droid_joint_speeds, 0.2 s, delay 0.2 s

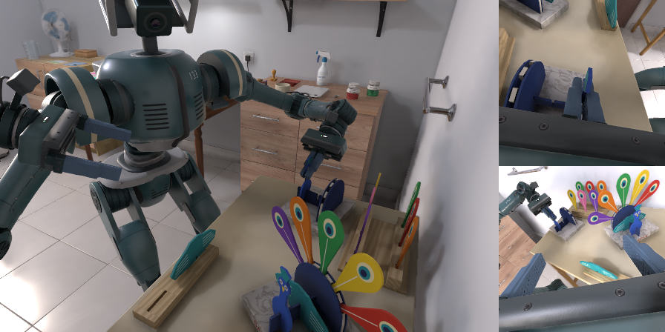R joints 14 47 38 136 -70 91 -3, 328 -246 284, 49 78 -38, 82 -56 -9, 110. L joints 33 61 -29 111 -67 71 -53, 418 182 111, 6 -81 -58, -100 -8 1, 4. Torso joints 268. Base. Camera 797 -423 506, -61 63 -47, 71 70 1

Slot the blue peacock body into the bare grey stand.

[0.01, 0.01, -0.02, -0.01, -0.01, -0.01, 0.00, 0.00, -0.05, -0.01, -0.01, -0.02, -0.01, -0.03, -0.06, 1.00, -0.001, 0.000, 0.000, 0.00]
